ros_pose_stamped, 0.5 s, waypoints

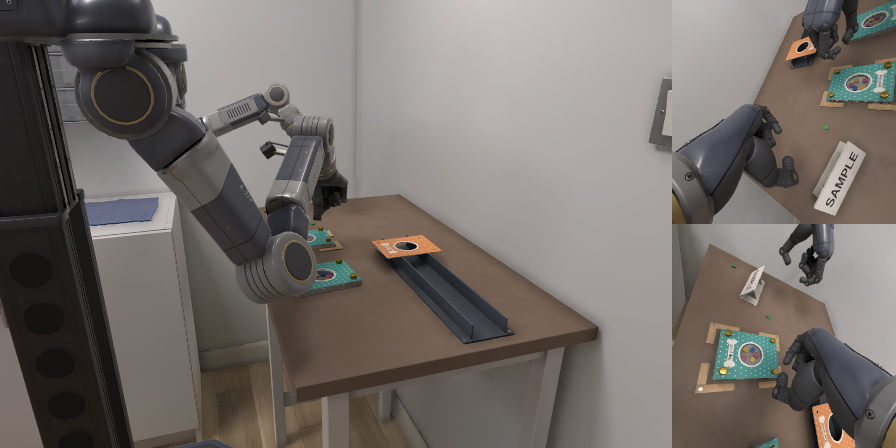R 398 110 72, 0 0 -100, 46 89 0, 6, tips 17 31 105, 19 59 106, 6 44 73, -10 40 65, -21 39 59. L 432 339 103, 0 0 -100, -71 71 -1, 25, tips 17 -19 106, 16 -74 108, 6 -43 74, -10 -40 66, -22 -39 59. Base. Camera 166 -839 416, 25 90 -34, 96 -27 -1
right_pose: {position: {x: 0.3978, y: 0.1105, z: 0.0721}, orientation: {x: -0.236, y: -0.972, z: 0.002, w: 0.000}}
right_gripper: {position: 0.0056}
right_thumb: {thumb_x: 0.0173, thumb_y: 0.0307, thumb_z: 0.1051}
right_index: {index_x: 0.0188, index_y: 0.0590, index_z: 0.1056}
right_middle: {middle_x: 0.0062, middle_y: 0.0437, middle_z: 0.0727}
right_ring: {ring_x: -0.0099, ring_y: 0.0403, ring_z: 0.0649}
right_little: {little_x: -0.0211, little_y: 0.0391, little_z: 0.0588}
left_pose: {position: {x: 0.4320, y: 0.3394, z: 0.1027}, orientation: {x: -0.384, y: 0.923, z: -0.002, w: 0.001}}
left_gripper: {position: 0.0245}
left_thumb: {thumb_x: 0.0166, thumb_y: -0.0194, thumb_z: 0.1063}
left_index: {index_x: 0.0163, index_y: -0.0744, index_z: 0.1079}
left_middle: {middle_x: 0.0063, middle_y: -0.0433, middle_z: 0.0742}
left_ring: {ring_x: -0.0101, ring_y: -0.0400, ring_z: 0.0659}
left_little: {little_x: -0.0215, little_y: -0.0387, little_z: 0.0591}
base: {forward: 0.0000, left: 0.0000, turn_left: 0.000}

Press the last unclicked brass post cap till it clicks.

right_pose: {position: {x: 0.4181, y: 0.1905, z: 0.0444}, orientation: {x: -0.237, y: -0.972, z: -0.002, w: -0.001}}
right_gripper: {position: 0.0055}
right_thumb: {thumb_x: 0.0179, thumb_y: 0.0319, thumb_z: 0.1064}
right_index: {index_x: 0.0182, index_y: 0.0621, index_z: 0.1074}
right_middle: {middle_x: 0.0062, middle_y: 0.0437, middle_z: 0.0744}
right_ring: {ring_x: -0.0098, ring_y: 0.0403, ring_z: 0.0665}
right_little: {little_x: -0.0209, little_y: 0.0391, little_z: 0.0603}
left_pose: {position: {x: 0.4319, y: 0.3394, z: 0.1025}, orientation: {x: -0.384, y: 0.923, z: -0.002, w: 0.001}}
left_gripper: {position: 0.0247}
left_thumb: {thumb_x: 0.0159, thumb_y: -0.0187, thumb_z: 0.1068}
left_index: {index_x: 0.0163, index_y: -0.0743, index_z: 0.1070}
left_middle: {middle_x: 0.0063, middle_y: -0.0433, middle_z: 0.0743}
left_ring: {ring_x: -0.0102, ring_y: -0.0399, ring_z: 0.0660}
left_little: {little_x: -0.0207, little_y: -0.0388, little_z: 0.0587}
